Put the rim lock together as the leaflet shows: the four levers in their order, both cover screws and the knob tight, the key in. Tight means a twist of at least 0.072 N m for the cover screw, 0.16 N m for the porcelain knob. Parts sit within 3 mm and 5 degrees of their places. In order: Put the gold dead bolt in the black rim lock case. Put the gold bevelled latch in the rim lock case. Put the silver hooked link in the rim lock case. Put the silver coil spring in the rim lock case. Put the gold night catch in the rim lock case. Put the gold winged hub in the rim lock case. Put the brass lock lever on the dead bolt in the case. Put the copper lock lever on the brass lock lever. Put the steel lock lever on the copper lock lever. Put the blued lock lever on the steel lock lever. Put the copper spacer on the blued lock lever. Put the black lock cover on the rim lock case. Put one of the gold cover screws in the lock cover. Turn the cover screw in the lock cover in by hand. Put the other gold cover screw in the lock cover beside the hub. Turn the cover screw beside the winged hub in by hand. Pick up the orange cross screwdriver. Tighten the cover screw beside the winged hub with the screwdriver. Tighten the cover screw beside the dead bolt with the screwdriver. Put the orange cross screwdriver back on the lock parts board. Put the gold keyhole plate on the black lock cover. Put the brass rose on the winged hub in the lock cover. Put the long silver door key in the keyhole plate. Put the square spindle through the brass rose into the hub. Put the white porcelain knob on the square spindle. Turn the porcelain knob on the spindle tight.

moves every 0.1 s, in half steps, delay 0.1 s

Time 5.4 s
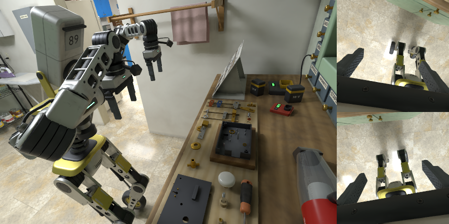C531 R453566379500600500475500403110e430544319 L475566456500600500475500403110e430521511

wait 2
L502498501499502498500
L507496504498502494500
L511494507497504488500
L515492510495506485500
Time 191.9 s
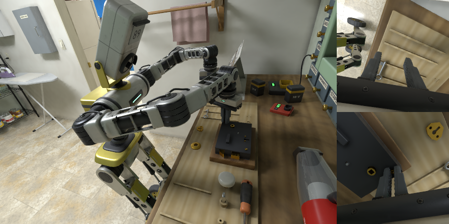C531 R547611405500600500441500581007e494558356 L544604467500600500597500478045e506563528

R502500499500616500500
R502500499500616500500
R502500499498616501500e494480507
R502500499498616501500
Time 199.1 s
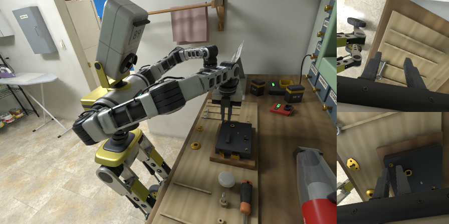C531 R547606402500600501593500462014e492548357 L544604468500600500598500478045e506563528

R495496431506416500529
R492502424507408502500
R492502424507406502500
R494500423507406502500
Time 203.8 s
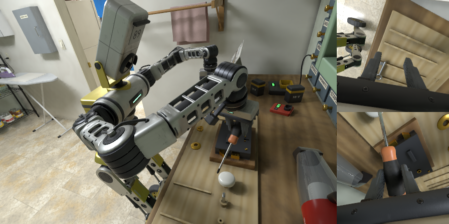C531 R544584362528593525431501573032e470553313 L544604467500600500597500478045e506563528

R517440620540540448500
R514470608533536448500
R513486600527534449500
R509488595523532450500
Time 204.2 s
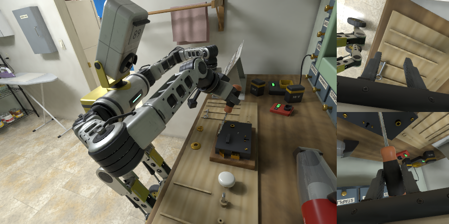C531 R547573387569565532457501590032e467550311 L544604468500600500597500478045e506563528

R507490590520528453500
R506498571515522462500
R504506548511516472500
R501506525505510485500
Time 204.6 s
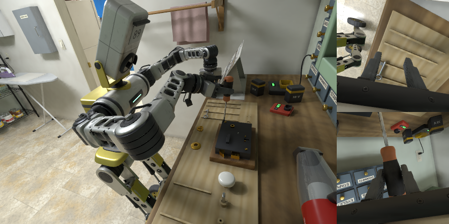C531 R549571404590536523475500597032e477551321 L544604468500600500598500478045e506563528

hold
hold
hold
hold
R503502501498490501500
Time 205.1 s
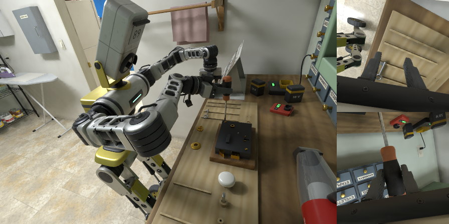C531 R549572406592532521478500598032e480553324 L544604467500600500597500478045e506563528

R503504501496482501500e484500481
R502508499498486501500
R500508500
R501508502
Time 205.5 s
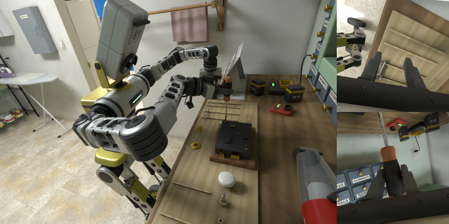C531 R550573406590533528470501595032e478553322 L544604467500600500598500478045e506564528

R501506502
R500506500
R500506500499504503500
R501506497499516503500
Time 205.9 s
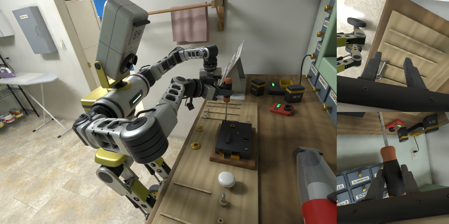C531 R550574406590533529469501595032e478554322 L544604468500600500598500478045e506563528

R501506497499530503500
R500506496499536503500
R500506496501538502500
R500506496501538502500e527482563
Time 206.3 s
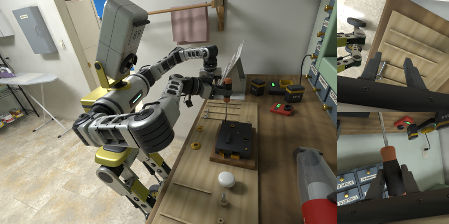C531 R550574406594533512487501599032e483552329 L544604468500600500598500478045e506563528

R500506496501538502500
R500506496501540502500
R499506496501538502500e517482564
R499506498501524502500
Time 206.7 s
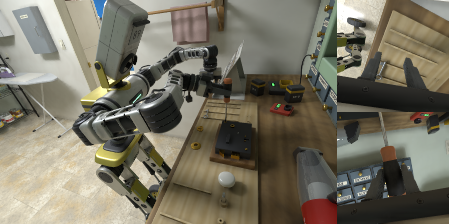C531 R550574405593533486514501599032e488549341 L544604468500600500597500478045e506563528

hold
hold
R500504500501496502500
R500502500501488502500
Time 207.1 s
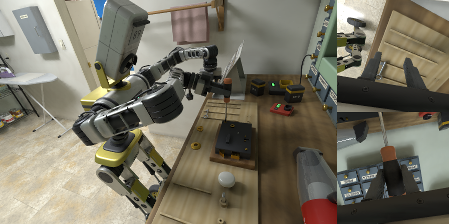C531 R550574405592533477523501597032e489547346 L544604467500600500597500478045e506564527

R500498500501490502500
R500492500
R498486501
R498484501
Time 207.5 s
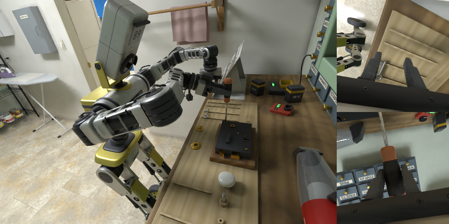C531 R550574405593533483518501598032e488547343 L544604467500600500597500478045e506564528

hold
R502496499
hold
hold
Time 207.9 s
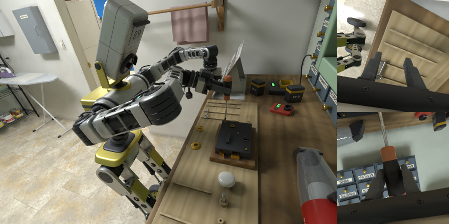C531 R550572405593533483518501598032e488546343 L544604468500600500598500478045e506564528

R502492484500488500500
R508486465500474500500
R513488439500458500500
R514496421500444500500e412536352
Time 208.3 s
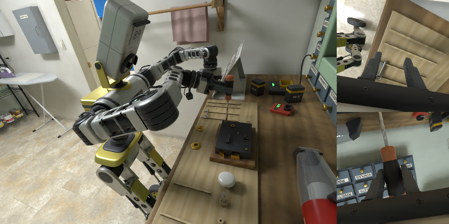C531 R551570401594534491509501600032e485547335 L544604468500600500598500478045e506564528

R512500416501440502500e400556361
R510504421501442502500e402554392
R508502428500446500500
R505498442501458497500
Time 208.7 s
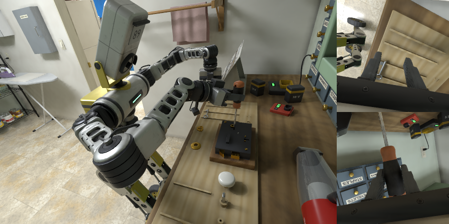C531 R553570384589535531467501594032e465557308 L544604467500600500597500478045e506563528

R504494455501470497500e461504477
R504498462499474498500e479520485
R504500462499474498500e491538488
R504502462500474500500e498558490
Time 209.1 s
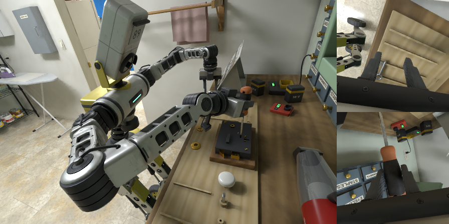C531 R554570373578534553444501583032e454559301 L544604468500600500598500478045e506563528

R503508463500472500500e505556496
R501516465499472498500e506548500
R500510478499480498500
R500504494
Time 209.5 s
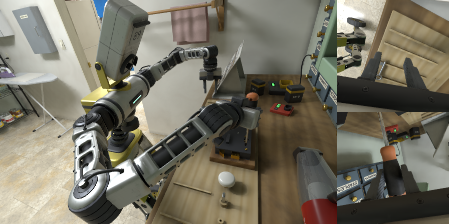C531 R555572364566533567428501570032e455571299 L544604468500600500598500478045e506564527

hold
hold
R500502500502500499500
R500504500503500497500
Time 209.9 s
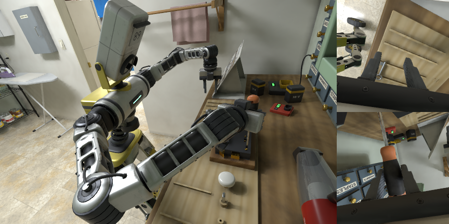C531 R555572364564534569426501567032e455572300 L544604468500600500597500478045e506564527

R500506500
R500508500
R500508500
R500508500
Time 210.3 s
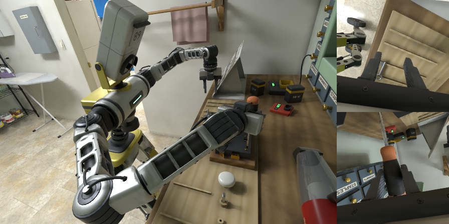C531 R555573364564532570426502567032e455573299 L544604468500600500597500478045e506564527

R500508500
R502508499500502500500
R504508499498516501500
R504508499498530501500
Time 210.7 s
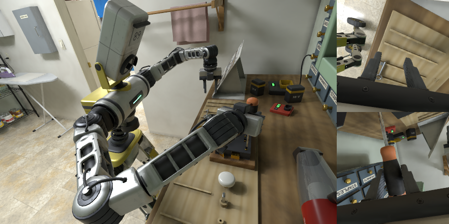C531 R555574364564531570426501568032e454574299 L544604468500600500597500478045e506564527

R503508497498536501500
R503508497499536503500
R503508497499534503500
R501510497500532504500
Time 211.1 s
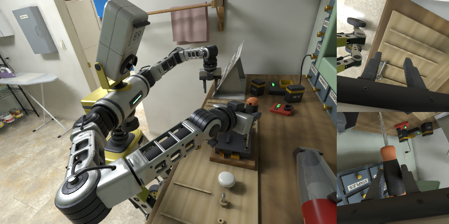C531 R555574364578531555442502581032e450565298 L544604468500600500598500478045e506564527

R500510496500532504500e510508503
R502508495501536504500e519518505
R502508495501532504500
R503506497501520502500
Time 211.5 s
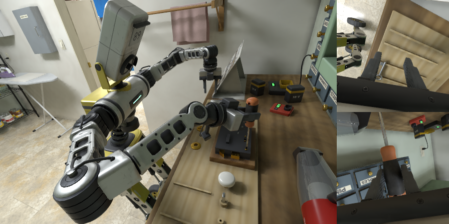C531 R556574363589531533465502594032e451563299 L544604468500600500598500478045e506564527

R501506497
hold
hold
R502506499501494504500
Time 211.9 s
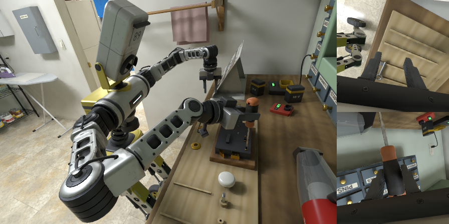C531 R556574363591531526472502596032e453564299 L544604468500600500597500478045e506564527

R500504500501488502500
R500500500501490502500
R500494500
R500488500
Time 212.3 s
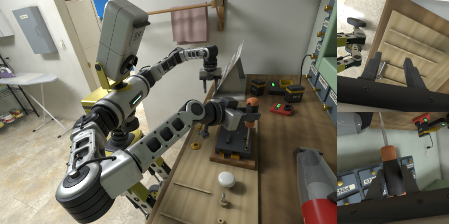C531 R556574363590531532466501594032e452563299 L544604467500600500597500478045e506564527

R498484501
R500488500
hold
hold
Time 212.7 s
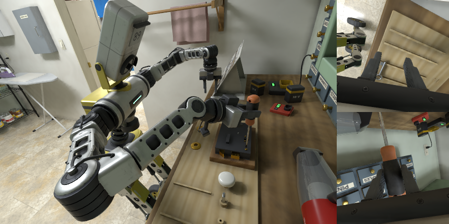C531 R556572363589532532466501594032e452562299 L544604468500600500597500478045e506564527

hold
R496498491495494510500
R493496481490488523500
R487500473483480534500e500474506
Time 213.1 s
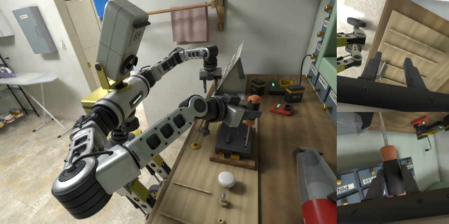C531 R555571361586538534463501593032e451560299 L544604468500600500597500478045e506564527

R483512468479474540500e514488509
R482522464476472544500e525492514
R476544456467466552500e542488524
R469568443455458561500e558482538
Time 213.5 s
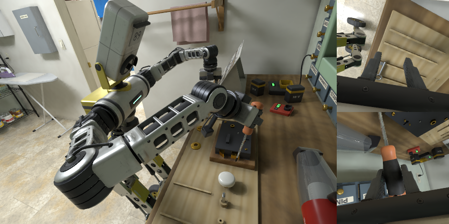C531 R552575353563568539446502584032e453556301 L544604467500600500597500478045e506564527

R467586433447456562500
R469592426441456557500
R470594424435456553500e563486557
R473590420432458546500e555490554
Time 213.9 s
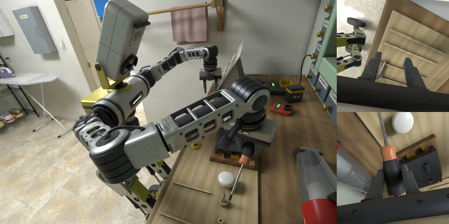C531 R545593339514597518421501561032e466553310 L544604468500600500598500478045e506564527

R479586431438464535500
R485584446451472523500
R491582467471484514500
R497578488489494504500
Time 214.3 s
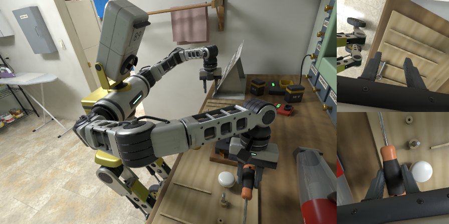C531 R541612326491597479408500539032e475554319 L544604468500600500597500478045e506564527

R499560498
R500538500
R500522500
R500514500
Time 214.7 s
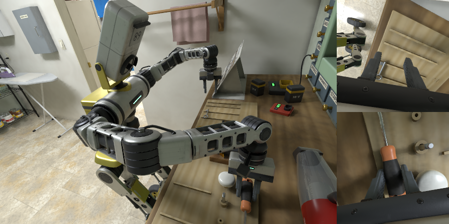C531 R540623325490597476408500538032e477560318 L544604468500600500597500478045e506564527

R502508499
R500506500498500501500
R500502500
hold
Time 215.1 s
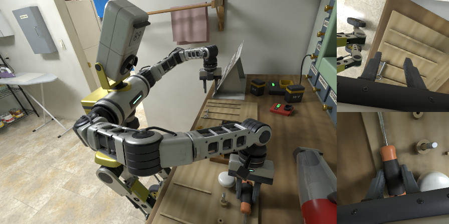C531 R541625325490597476408500538032e477561318 L544604468500600500597500478045e506564527

hold
R500502500500500500514
R500502500500500500511
hold
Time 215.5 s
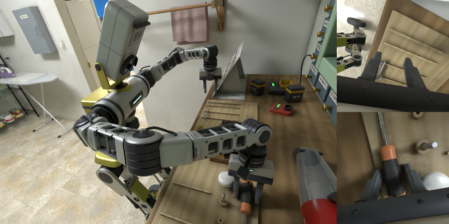C531 R541625325490597476408500538046e478561318 L544604468500600500597500478045e506564527

hold
R500492500 L497500493
R500474500 L490500480
R496448500502500499500 L481500458
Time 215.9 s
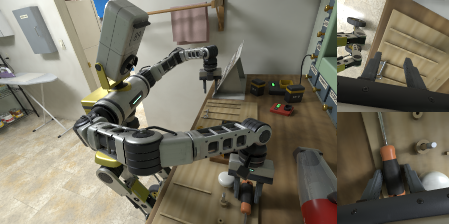C531 R541624325490596476408500538043e478561318 L543604466500600500598500478045e506564527

R489422500504500499500 L469500431
R468414502507500497500 L459500411
R437422503515500494500 L455500402e545472439
R409444503522502491475 L454506398
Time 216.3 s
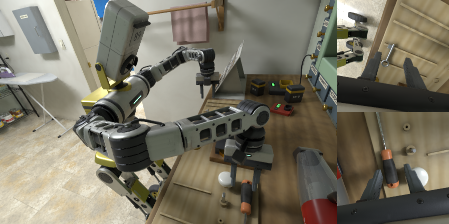C531 R535608325492598480408500538043e473554316 L536604451500600500597500478045e513562520

R394472503526502490500e390494427 L453518396
R403498506525500492500 L454536400
R429512506517500495500 L456554403
R458514503510500498500 L464558418
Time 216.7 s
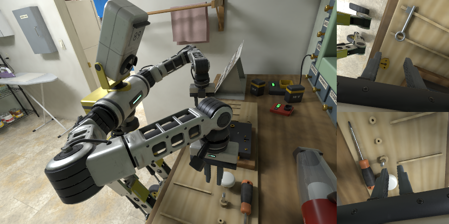C531 R515603326500600497408501539018e451552301 L526610428500600500598500478045e523557503

R484510502506500500500 L476544443
R496504501 L487526466
hold
L499502498
